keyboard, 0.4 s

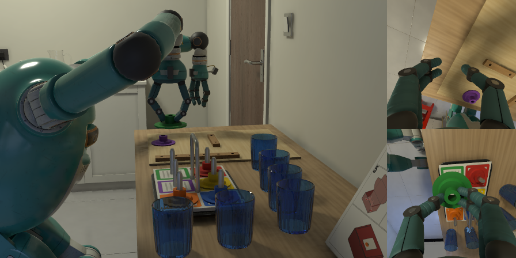R -65 244 1219, -1 100 1, 99 1 12, 21, tips 0 -20 145, 12 19 147, -12 18 146. L 22 314 1830, 1 100 0, 48 -1 -88, 37, tips 0 28 146, 12 -27 147, -12 -27 147. Base. Camera 436, 0 22 97, 100 1 0

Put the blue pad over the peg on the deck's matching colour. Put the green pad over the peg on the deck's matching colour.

R> f47 w1 x15
